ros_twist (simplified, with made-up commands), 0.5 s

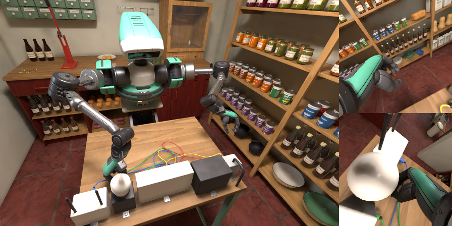R 579 -179 47, 6 34 -94, -5 -94 -34, 10, tips 15 34 124, 23 60 126, 6 57 125, -10 43 56, -22 42 51. L 482 409 108, 31 16 -94, -6 -98 -19, 23, tips 15 -27 125, 24 -66 126, 6 -66 125, -10 -40 66, -21 -39 59. Base. Camera 979 -132 658, -77 28 -58, 30 95 5

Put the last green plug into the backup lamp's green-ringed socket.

right_twist: {linear: {x: 0.000, y: 0.003, z: -0.007}, angular: {x: 0.00, y: -0.08, z: -0.06}}
right_gripper: {position: 0.000}
right_thumb: {thumb_x: 0.006, thumb_y: 0.057, thumb_z: -0.024}
right_index: {index_x: -0.005, index_y: -0.030, index_z: -0.011}
right_middle: {middle_x: -0.002, middle_y: -0.027, middle_z: -0.013}
right_ring: {ring_x: 0.001, ring_y: -0.005, ring_z: 0.010}
right_little: {little_x: 0.002, little_y: -0.002, little_z: 0.007}
left_twist: {linear: {x: 0.000, y: 0.000, z: 0.000}, angular: {x: 0.00, y: 0.00, z: 0.00}}
left_gripper: {position: 0.023}
left_thumb: {thumb_x: 0.000, thumb_y: 0.000, thumb_z: 0.000}
left_index: {index_x: 0.000, index_y: 0.000, index_z: 0.000}
left_middle: {middle_x: 0.000, middle_y: 0.000, middle_z: 0.000}
left_ring: {ring_x: 0.000, ring_y: 0.000, ring_z: 0.000}
left_little: {little_x: 0.000, little_y: 0.000, little_z: 0.000}
cmd_vel: {linear: {x: 0.000, y: 0.000}, angular: {z: 0.000}}
